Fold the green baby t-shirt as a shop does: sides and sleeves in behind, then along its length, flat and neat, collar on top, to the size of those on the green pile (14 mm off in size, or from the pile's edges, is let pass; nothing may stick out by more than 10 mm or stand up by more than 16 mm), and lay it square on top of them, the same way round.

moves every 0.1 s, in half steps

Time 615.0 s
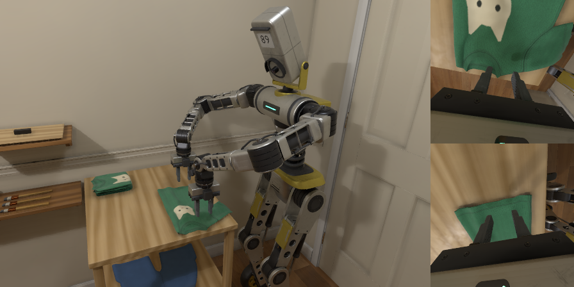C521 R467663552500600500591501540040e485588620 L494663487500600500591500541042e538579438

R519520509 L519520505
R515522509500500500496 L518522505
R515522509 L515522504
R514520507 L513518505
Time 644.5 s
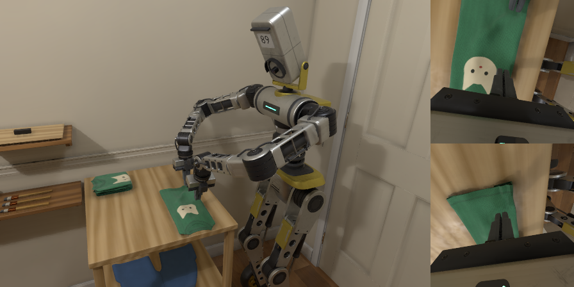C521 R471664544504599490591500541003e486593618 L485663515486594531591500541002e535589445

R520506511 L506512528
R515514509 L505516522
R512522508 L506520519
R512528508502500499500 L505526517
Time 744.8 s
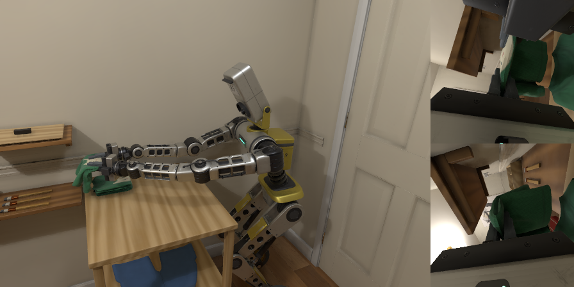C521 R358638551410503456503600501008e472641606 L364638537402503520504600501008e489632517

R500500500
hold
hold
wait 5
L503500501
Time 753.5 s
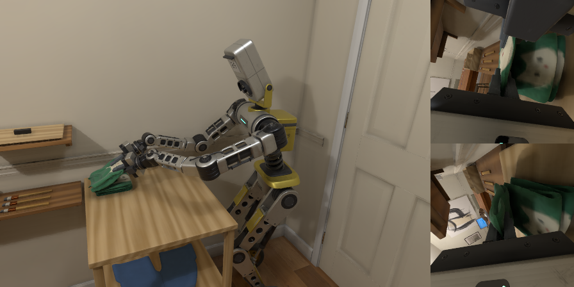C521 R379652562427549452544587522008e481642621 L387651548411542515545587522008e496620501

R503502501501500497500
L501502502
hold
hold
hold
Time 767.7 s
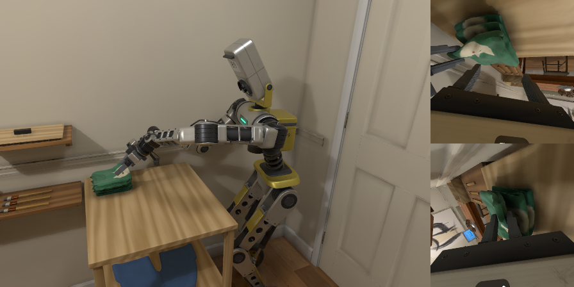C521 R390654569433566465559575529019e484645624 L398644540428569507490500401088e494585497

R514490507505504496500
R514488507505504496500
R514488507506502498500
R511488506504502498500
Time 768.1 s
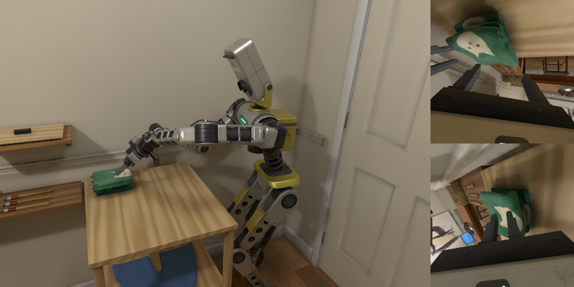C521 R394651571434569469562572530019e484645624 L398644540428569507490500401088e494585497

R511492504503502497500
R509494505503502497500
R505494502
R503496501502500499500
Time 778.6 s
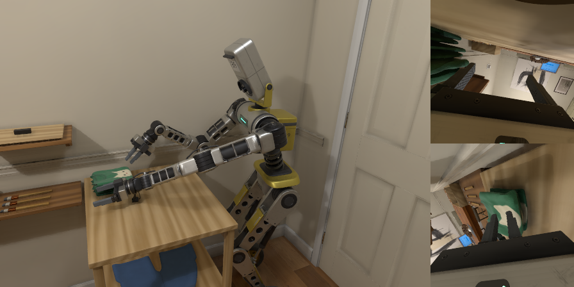C521 R396649572435571472564570531019e484644624 L378662510406521474527500404109e493617510

L497500503
L498502505
L497500503
L496500506
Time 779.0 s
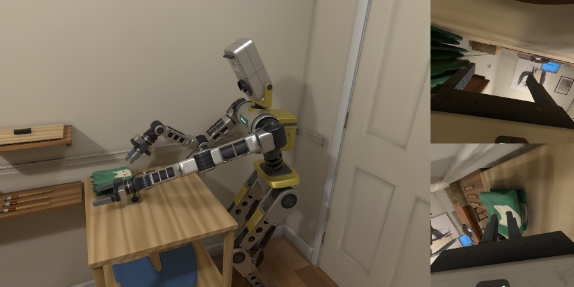C521 R396649572435571472564570531019e484644624 L378662511406521474526500404109e493618512

L498500510
L498500510
L497500508
L497500508
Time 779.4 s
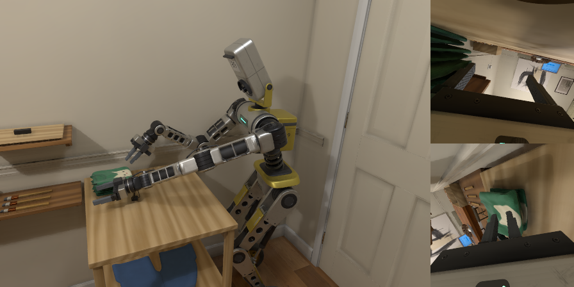C521 R396649572435571472564570531019e484644624 L377662513406521474526500404109e492618514

L497500508
L497500508
L496500506
L497500503
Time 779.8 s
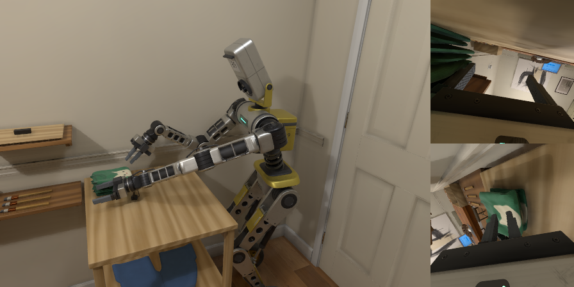C521 R396649572435571472564570531019e484644624 L376662514406521474526500404108e492619517

hold
L499500503
hold
L500500500
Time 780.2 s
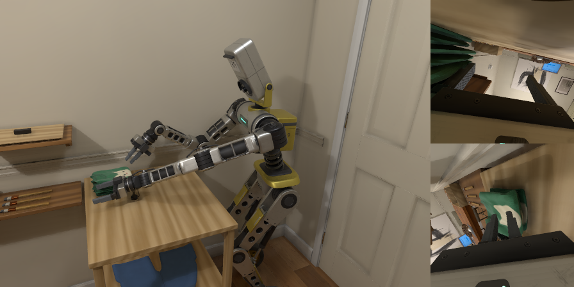C521 R396649572435571472564570531019e484644624 L376662515406521474526500404108e492619518

hold
hold
hold
L502500499
L503500497
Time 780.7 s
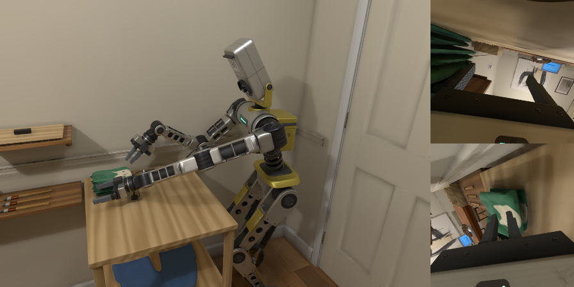C521 R396649572435571472564570531019e484644624 L376662515406521474526500404109e492619517

L504498494
L505498496
L504500494
L506500493
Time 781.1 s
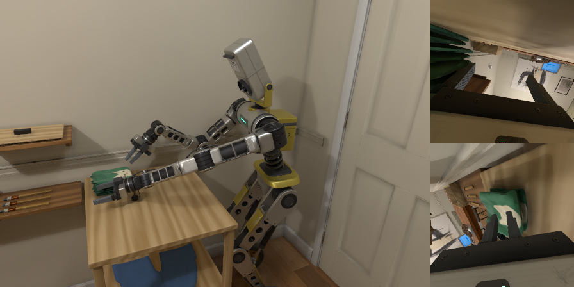C521 R396649572435571472564570531019e484644624 L377662513406521474526500404109e492618514

L507498495501498497500
L506498493
L506498493
L506500493
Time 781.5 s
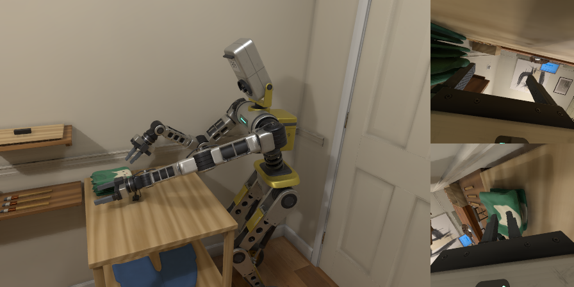C521 R396649572435571472564570531019e484644624 L379661512406522473527500404109e493617510

L506500493
L507500495
L506500493
L504500494
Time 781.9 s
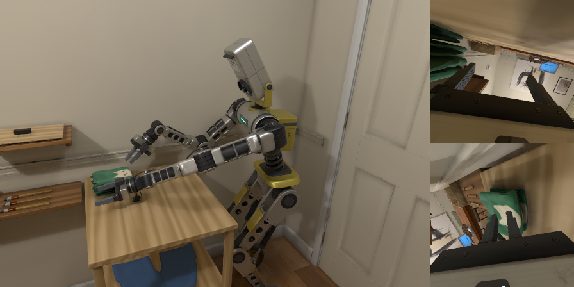C521 R396649572435571472564570531019e484644624 L380661510406522473527500404109e493616507

L503498497
L503498497
hold
hold
hold
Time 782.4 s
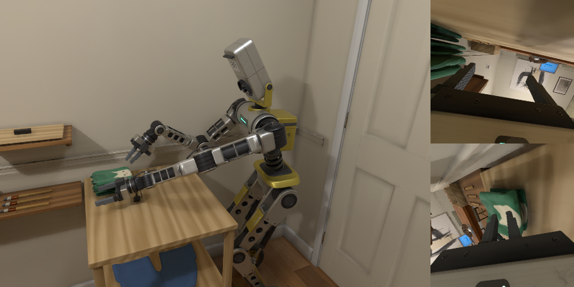C521 R396649572435571472564570531019e484644624 L380661510406522473527500404109e493615506

L503496501501500497500
L503492501502500495500
L503486501501500493500e497472488
L507484506503502492500
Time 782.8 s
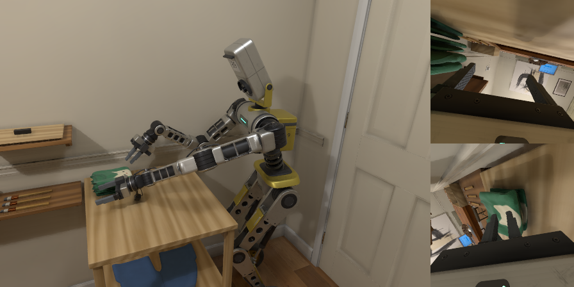C521 R396649572435571472564570531019e484645624 L381659510407526474527500404109e493612504

L509478505502504490500
L509478505503504488500
L507478506503504488500
L508480508502504488500
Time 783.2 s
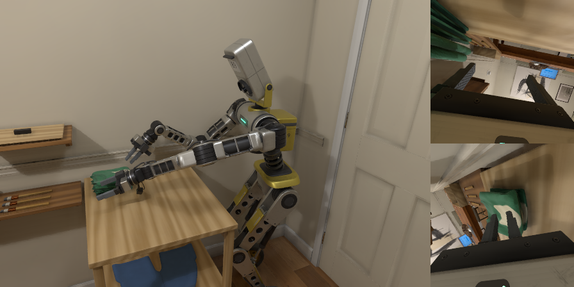C521 R396649572435571472564570531019e483645624 L383655511409534477524500403109e493605499

L507482510502504488500
L506484515503506488500
L506484519503508488500
L506484524503508486500
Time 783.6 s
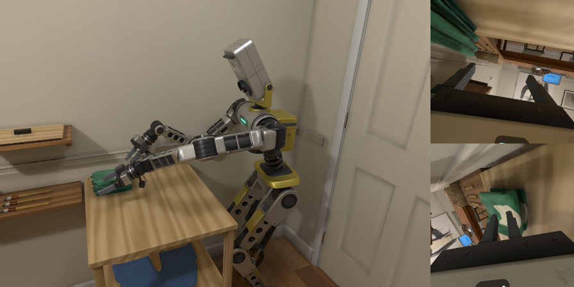C521 R396649572435571472564570531019e483645624 L385651515411542482520500402109e493598497

L506484528504508483500
L505484531504508485500
L505488526503508486500
L503492523502508488500
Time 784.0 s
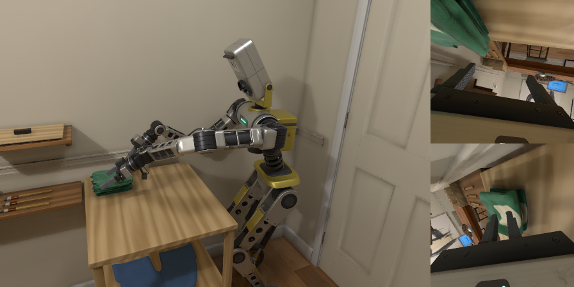C521 R396649572435571472564570531019e483645624 L386648521416553488514500401109e493592499

L501492517501504493500
L500494511500502496500
hold
hold
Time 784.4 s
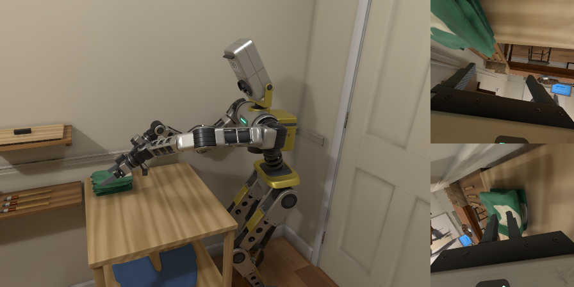C521 R396649572435571472564570531019e483645624 L386646523418556490511500401109e492590500

hold
L499502507501502497500
L497502512500504496500
L495504518500506496500
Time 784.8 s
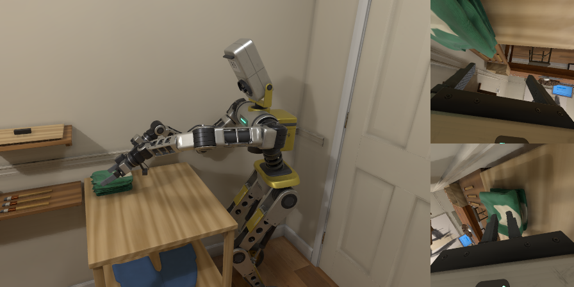C521 R396649572435571472564570531019e483645624 L386647524418557491510500401109e492590501

L493504518500506496500
L492504521500508496500
L492504523500508496500
L492506523499508494500
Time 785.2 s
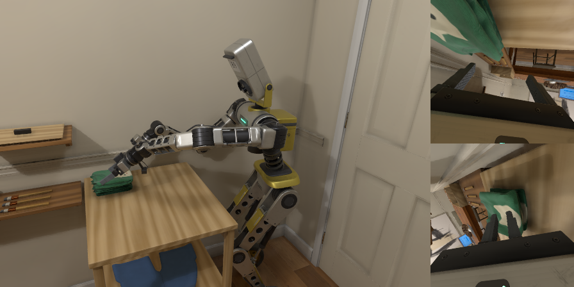C521 R396649572435571472564570531019e483645624 L384648529420560496504500400109e491591504

L493504525501508493500
L492504523502508495500
L493504520500506496500
L495504518500506496500
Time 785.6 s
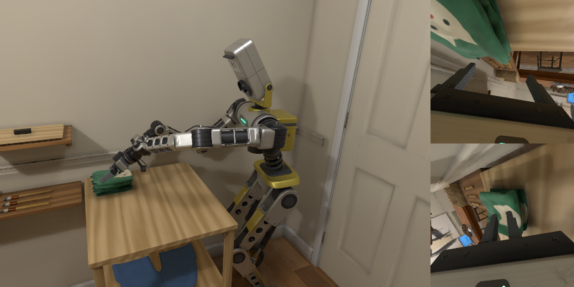C521 R396649572435571472564570531019e483645624 L383649534423564501499500400109e490594508

L495502513
L497502508499502498500
hold
hold
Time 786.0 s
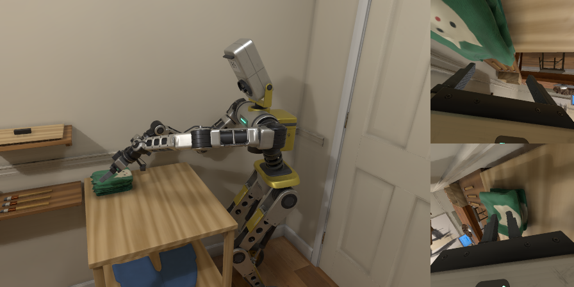C521 R396649572435571472564570531019e483645624 L382649536424565503497500400109e489595511

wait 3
L499500498
hold
L499500498
hold
hold
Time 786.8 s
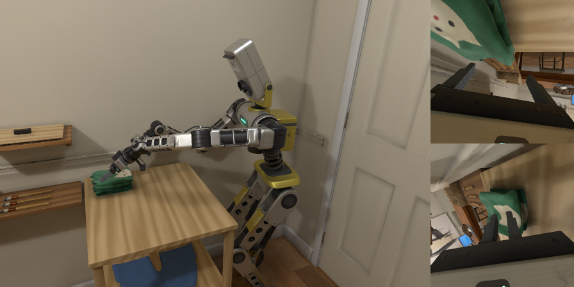C521 R396649572435571472564570531019e483645624 L382649536424565502497500400109e489595511

L500502500501500502469
L497504499501500502460
L493506499501500502460
L491506500499500503460
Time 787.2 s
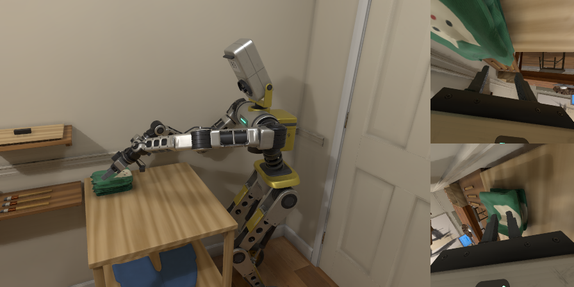C521 R396649572435571472564570531019e483645624 L381650536423564503497500400054e489596511

L493508499499500503460
L493510499500500504480
L491510500
L493508499501500502500
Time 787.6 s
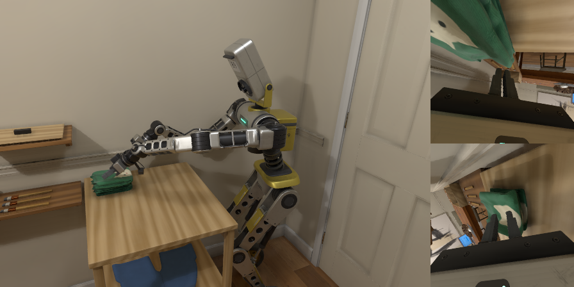C521 R396649572435571472564570531019e483645624 L379652535422562503497500400006e489599513

L493508499502500504500
L493508499
L493506499499500503500
L496504500
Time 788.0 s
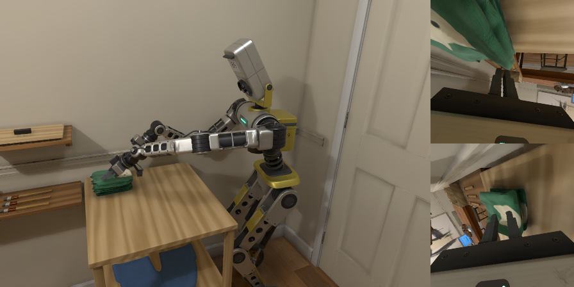C521 R396649572435571472564570531019e483645624 L378653535420561503497500400006e489601515

L497504499
hold
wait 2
L500500500
L500504500
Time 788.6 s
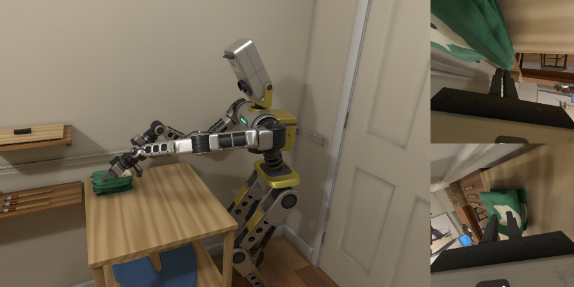C521 R396649572435571472564570531019e483645624 L377654535420560503497500400006e489602516

L498506501
L498508501
L501508502
L500508500
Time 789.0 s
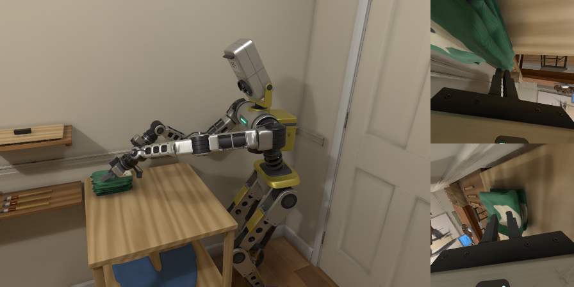C521 R396649572435571472564570531019e483645624 L377655535420560503497500400006e489603517

L500508500
L501508502
L500508500
L500508500
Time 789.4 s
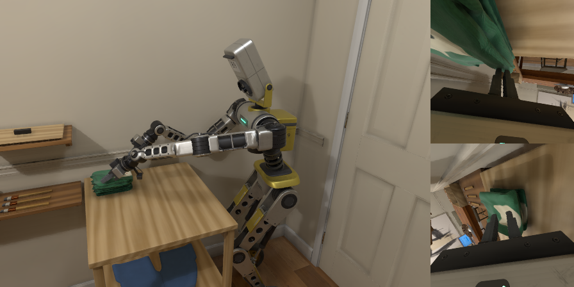C521 R396649572435571472564570531019e483645624 L377657535420560503497500400006e489605517

L498508501501500502500
L498508501
L500508500
L501508502
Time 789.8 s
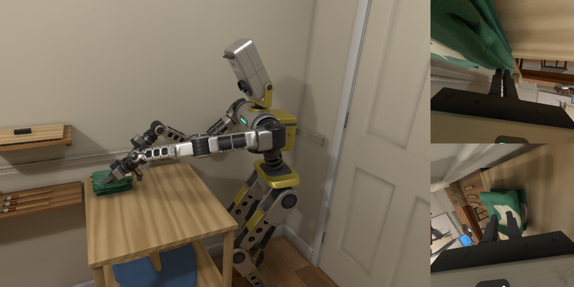C521 R396649572435571472564570531019e483645624 L377659535420560503497500400006e489606518

L500508500
L498508501
L498506501
L501508502
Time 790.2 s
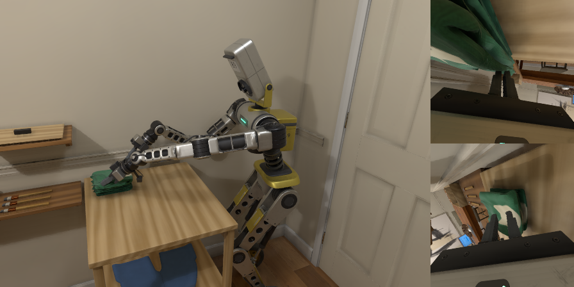C521 R396649572435571472564570531019e483645624 L377660536420560503497500400006e489608520

L500510500
L500510500
L501510502
hold
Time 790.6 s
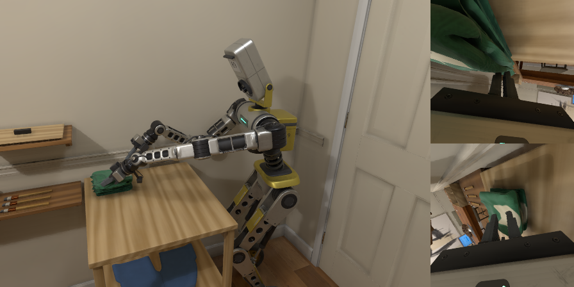C521 R396649572435571472564570531019e483645624 L377661536419559503497500400006e489609521

L500502500
hold
hold
hold
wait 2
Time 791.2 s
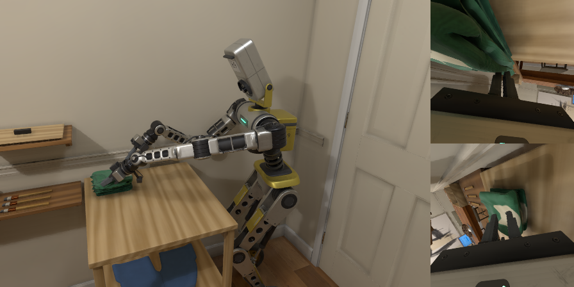C521 R396649572435571472564570531019e483645624 L377661536420559503497500400006e489609521

L502500499
L503498501
L502494499
L502488499
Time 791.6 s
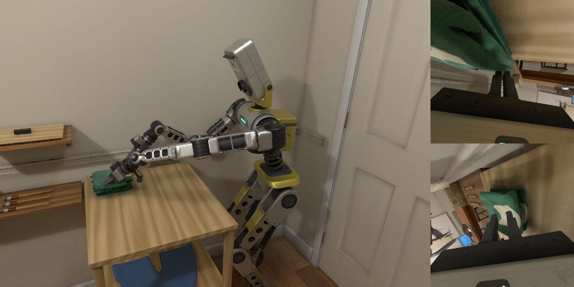C521 R396649572435571472564570531019e483645624 L377660536420560503497500400006e489607519

L502484499499500498500
L500482500
L501482502
L502482499
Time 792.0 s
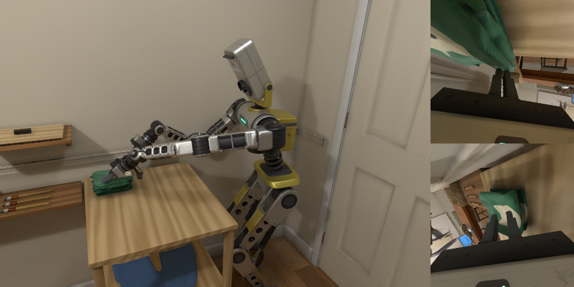C521 R396649572435571472564570531019e483645624 L377656536420560503497500400006e489604517

L502482499
L503484501499500498511
L504488500
L504488500499500498537
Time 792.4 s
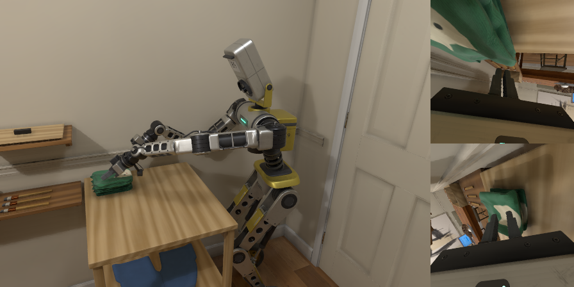C521 R396649572435571472564570531019e483645624 L378653536421561502497500400006e489601515

L506490499
L510492502501500497540
L511490500500500496540
L511490500500500496540
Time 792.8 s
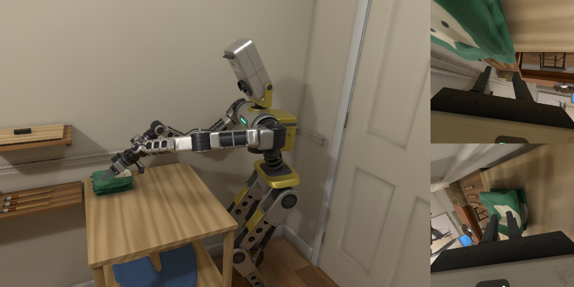C521 R396649572435571472564570531019e483645624 L380651536422562502497500400046e489598512

L510492502500500496540
L510494502500500496540
L507494501499500498524
hold
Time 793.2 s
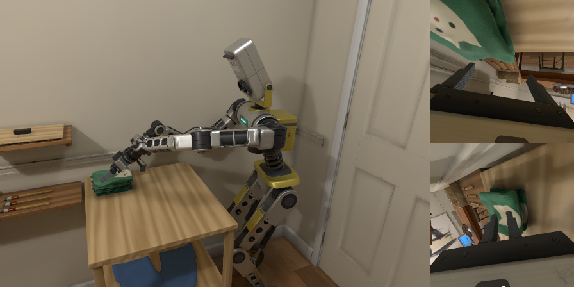C521 R396649572435571472564570531019e483645624 L382649536424564502497500400110e489596510

hold
hold
L509498500
L516496502501500497500
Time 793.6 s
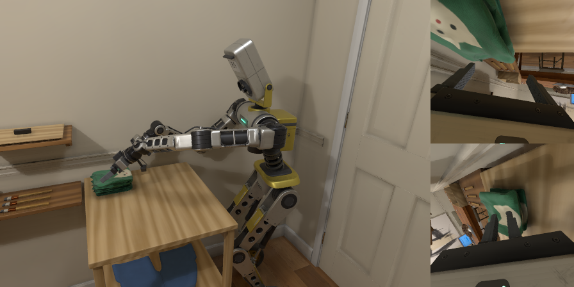C521 R396649572435571472564570531019e483645624 L383649536424564502497499400110e489595509

L522494499
L524494500501502497500
L529494501e509472474
L529492503499502498500
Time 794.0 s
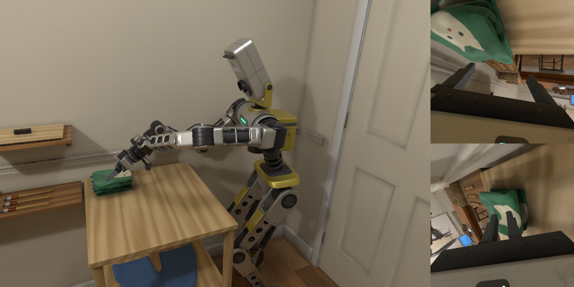C521 R396649572435571472564570531019e483644624 L388648536425566503496500400110e491590503

L532492504
L531492502501502497500
L530490500501502497500
L531492502500502496500
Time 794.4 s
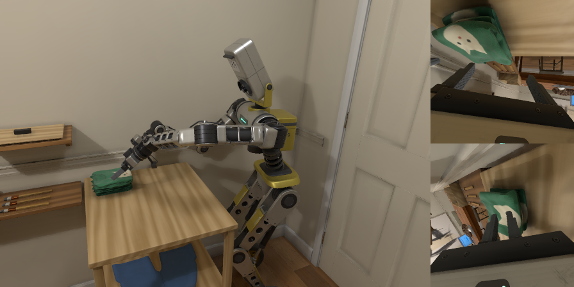C521 R396649572435571472564570531019e484644624 L396646536426567504495500400110e494586498

L529492503
L525494502
L522496501
L517494499499502498500
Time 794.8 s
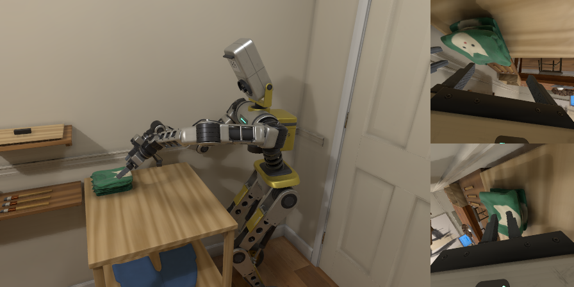C521 R396649572435571472564570531019e484644624 L401644537427568504494500400110e496583494

L509496500
L503500501
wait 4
L501502502
hold
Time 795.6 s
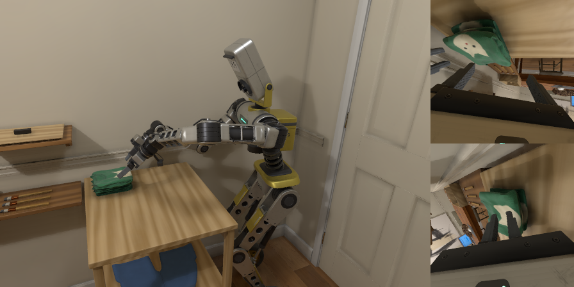C521 R396649572435571472564570531019e484644624 L402644537427568505493500400110e496582493

hold
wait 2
R500498500497502499504
R498498501495504498500
R499498503495506498500
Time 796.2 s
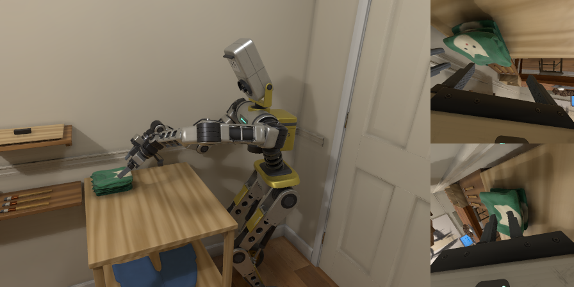C521 R396649572436571472564570530023e484644623 L402644537427568505493500400110e496582493

R499498503493508499500
R499496503490510498500
R499496503489512496500
R499494503489514494503
